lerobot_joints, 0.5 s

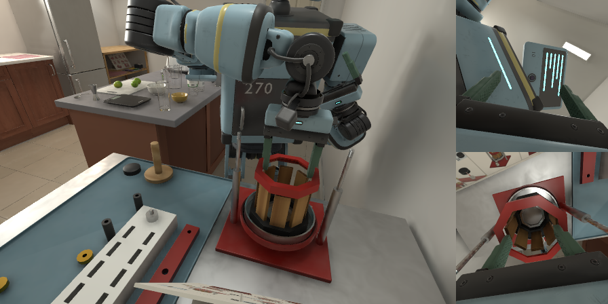R joints 117 18 -103 88 105 -83 87, 480 -57 1086, 0 0 -100, -35 -94 0, 78. L joints -2 12 -10 140 -32 62 -137, 193 113 1234, -18 -58 79, 57 59 56, 110. Torso joints 501. Base. Camera 850 -213 1337, -86 7 -50, 7 100 3
{"right_j1.pos": 116.9, "right_j2.pos": 18.2, "right_j3.pos": -102.8, "right_j4.pos": 87.8, "right_j5.pos": 105.1, "right_j6.pos": -82.7, "right_j7.pos": 87.3, "right_grip.pos": 71, "left_j1.pos": -1.6, "left_j2.pos": 12.1, "left_j3.pos": -10.0, "left_j4.pos": 140.3, "left_j5.pos": -32.2, "left_j6.pos": 62.0, "left_j7.pos": -136.6, "left_grip.pos": 100, "t1.pos": 501.5, "forward.pos": 0.0, "left.pos": 0.0, "turn_left.pos": 0.0}

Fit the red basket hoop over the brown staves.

{"right_j1.pos": 115.8, "right_j2.pos": 18.4, "right_j3.pos": -103.3, "right_j4.pos": 88.5, "right_j5.pos": 103.9, "right_j6.pos": -81.7, "right_j7.pos": 87.9, "right_grip.pos": 73, "left_j1.pos": -1.6, "left_j2.pos": 12.1, "left_j3.pos": -10.0, "left_j4.pos": 140.3, "left_j5.pos": -32.2, "left_j6.pos": 62.0, "left_j7.pos": -136.6, "left_grip.pos": 100, "t1.pos": 501.5, "forward.pos": -0.1, "left.pos": -0.2, "turn_left.pos": 0.0}
